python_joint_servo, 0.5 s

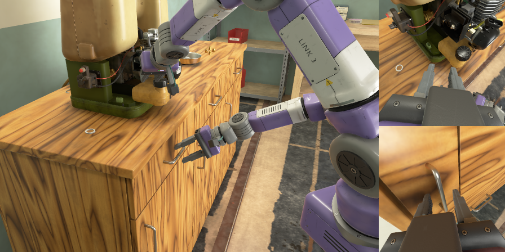R joints -6 104 42 40 0 14 16, 619 272 747, 37 79 -48, -34 -37 -87, 45. L joints 4 26 -20 95 61 9 -88, 628 370 1027, 79 4 -61, -2 -100 -9, 32. Torso joints 179. Camera -249 623 1315, 82 -36 -44, -39 -92 1
right.servo_j([-0.099, 1.815, 0.733, 0.694, -0.001, 0.246, 0.281])
right.gripper.move(0.045)
left.servo_j([0.064, 0.448, -0.343, 1.650, 1.070, 0.163, -1.528])
left.gripper.move(0.032)
torso.move(0.179)

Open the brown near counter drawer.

right.servo_j([-0.169, 1.884, 0.748, 0.518, 0.005, 0.325, 0.280])
left.servo_j([-0.546, 0.638, -1.060, 1.640, 0.672, 0.437, -0.587])
